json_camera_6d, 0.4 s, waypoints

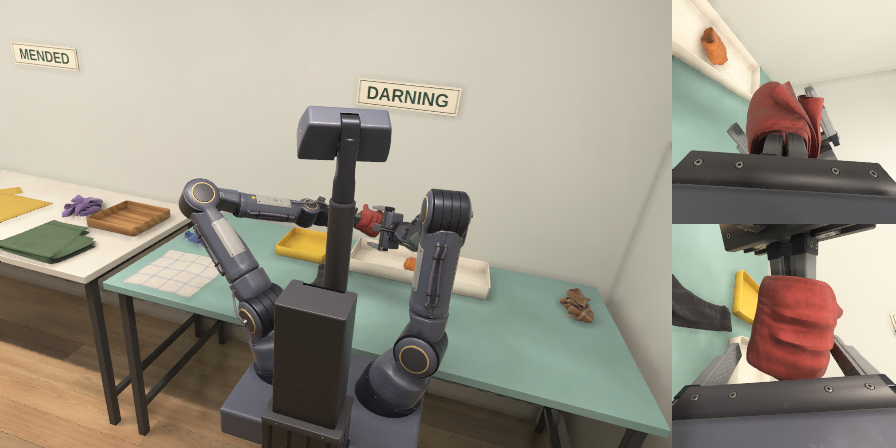R 126 6 1401, -46 -14 88, 15 -99 -8, 110. L 105 -11 1379, 87 10 48, 38 -76 -53, 4. Base. Camera 861, 8 -92 -40
{"right": {"position": [0.126, 0.006, 1.401], "rotation": [-0.873, -0.095, -0.478, 0.149, -0.986, -0.076], "gripper": 0.110}, "left": {"position": [0.105, -0.011, 1.379], "rotation": [-0.308, -0.646, 0.699, 0.375, -0.757, -0.534], "gripper": 0.004}, "base": [0.000, 0.000, 0.000]}

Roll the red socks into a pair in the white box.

{"right": {"position": [0.122, 0.003, 1.408], "rotation": [-0.874, -0.095, -0.477, 0.149, -0.986, -0.078], "gripper": 0.110}, "left": {"position": [0.105, -0.011, 1.378], "rotation": [-0.307, -0.647, 0.698, 0.375, -0.756, -0.536], "gripper": 0.004}, "base": [0.000, 0.000, 0.000]}
